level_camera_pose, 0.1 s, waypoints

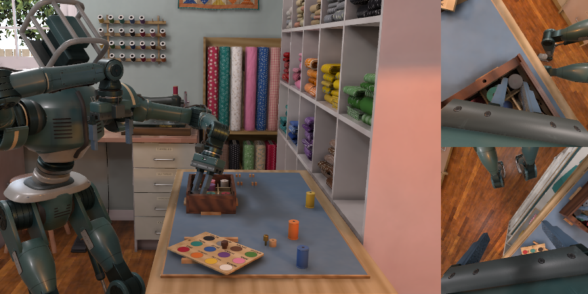R -309 293 1342, 0 100 0, 66 0 75, 110. L -64 490 1508, -29 91 -30, -72 0 69, 29. Base. Camera 560, 0 22 98, 100 -1 0
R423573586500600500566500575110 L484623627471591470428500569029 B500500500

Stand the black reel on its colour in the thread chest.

L484622627471590469428500569000
